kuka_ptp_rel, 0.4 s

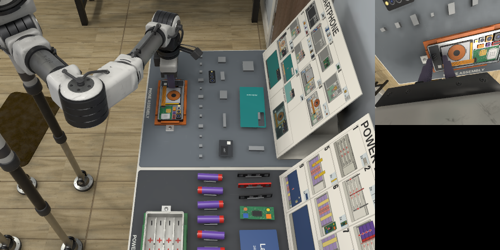R joints 56 96 -97 127 91 -78 71, 623 51 31, 0 4 -100, -3 -100 -4, 25. Torso joints 602. Base. Camera 705 -830 936, -3 61 -79, 100 0 -4

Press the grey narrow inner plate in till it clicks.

PTP_REL {A1 0.47, A2 0.76, A3 -1.21, A4 0.01, A5 -0.59, A6 -0.29, A7 -0.50}
